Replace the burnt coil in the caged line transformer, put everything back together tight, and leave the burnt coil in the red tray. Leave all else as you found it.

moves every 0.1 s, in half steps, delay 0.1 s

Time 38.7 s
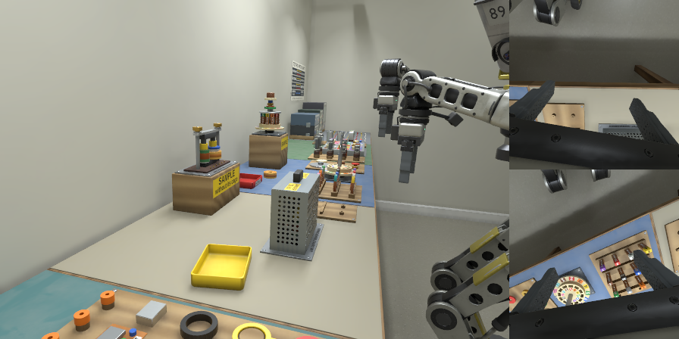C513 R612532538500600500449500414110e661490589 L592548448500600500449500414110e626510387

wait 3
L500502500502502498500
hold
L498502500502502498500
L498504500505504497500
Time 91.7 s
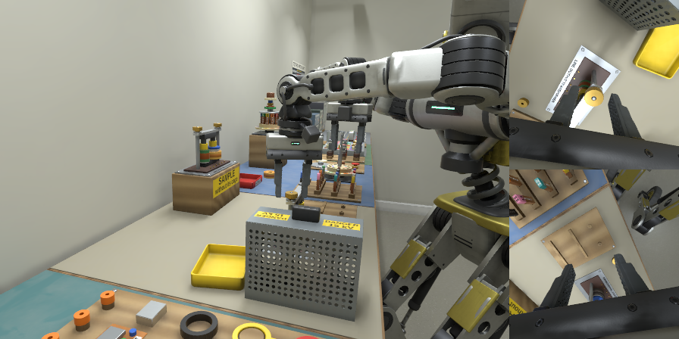C513 R564538482500600500582500443058e555490553 L519553422500600501405500531044e574491376

L500502502500616500500
L500500500500618502500e498510498
L500500498500618502500
L500500500500618500500e500502500
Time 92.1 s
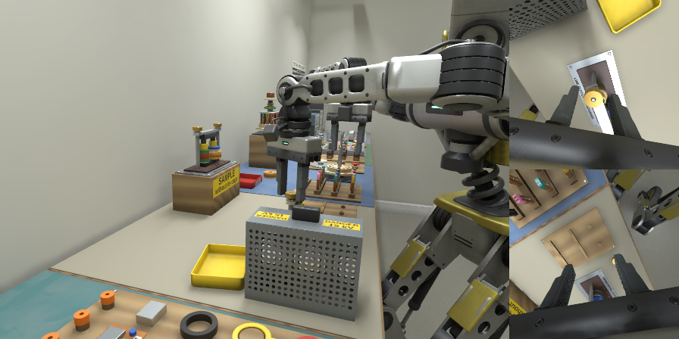C513 R564538482500600500582500443058e555490553 L520553422500600500455499589044e574493375

L500500500500602500460
L500498502500518500460
L500500502500428500475
L500500502500390500500e502488502
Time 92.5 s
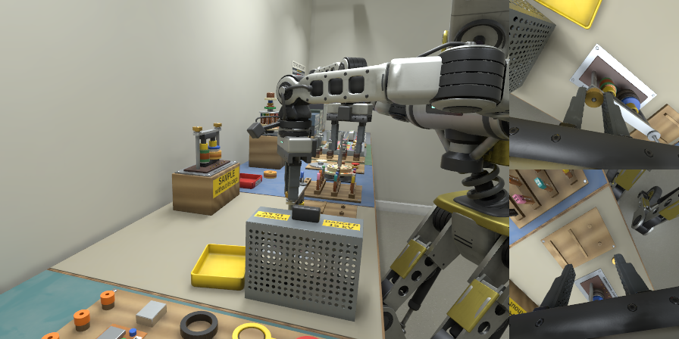C513 R564538482500600500582500443058e555490553 L519553422500600500459500591024e574494375

L500500502500382500500
L500500502500382500500
L500500502500382500500e502490502
L500500502500382500500
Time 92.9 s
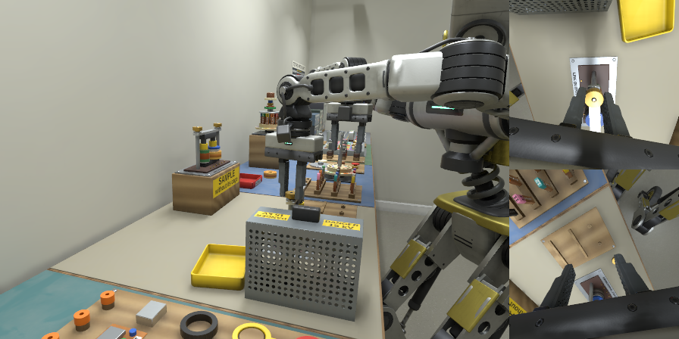C513 R564538482500600500582500443058e555490553 L520553422500600500406500535024e574491375

L500500502500382500500e501488504
L500500502500384500500
L498500502500384500500e501486506
L498500502500382500500
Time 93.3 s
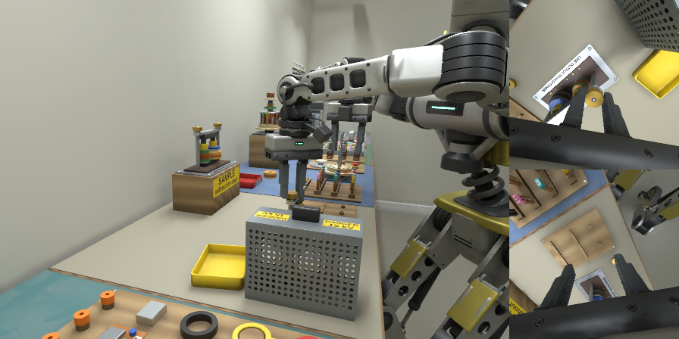C513 R564538482500600500582500443058e555490553 L520553422500600500414500449024e574489376

L498500502500382500500
L498500502502382500500e501484506
L498500502502382500500
L498500502500382500500
